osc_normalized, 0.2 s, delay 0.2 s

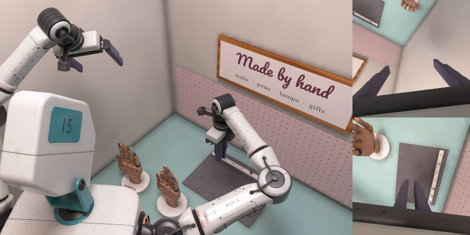R 443 -384 1003, -1 1 -100, 81 -59 -1, 16. L 495 15 1380, 56 -10 -82, -5 99 -15, 128. Base. Camera -338 -342 1930, 73 11 -68, 9 -99 -6

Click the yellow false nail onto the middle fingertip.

[0.065, -0.282, -0.186, 0.000, 0.000, 0.000, 0.76, 0.000, 0.000, 0.000, 0.000, 0.000, 0.000, -1.00, 0.000, 0.000, 0.000]
